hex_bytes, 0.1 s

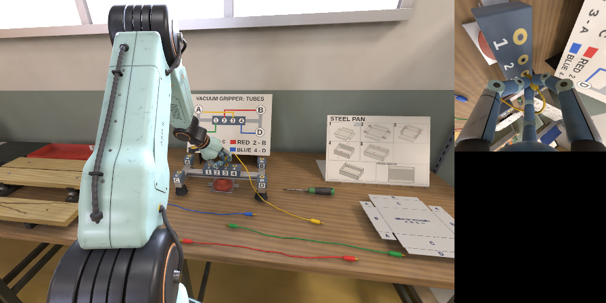R -24 443 754, 48 77 42, 55 -64 54, 7, tips 0 -8 144, 12 4 145, -12 5 145. Base. Camera 578, -1 47 88, 100 3 0

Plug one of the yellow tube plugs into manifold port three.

7F47F580078E7E0812FFF800800800800800800800800800800800800
